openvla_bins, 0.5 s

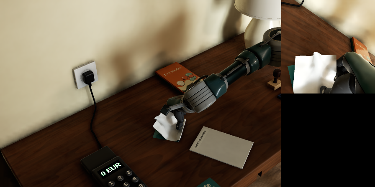R 118 100 1222, 3 76 65, -41 -58 70, 11, tips 14 30 125, 15 67 126, 6 43 73, -9 40 65, -21 39 58. Camera 1758, -6 -78 -62

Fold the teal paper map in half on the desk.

128 128 128 128 128 128 113 125 107 127 132 143 129 128 128 128 128 128 128 128 128 128
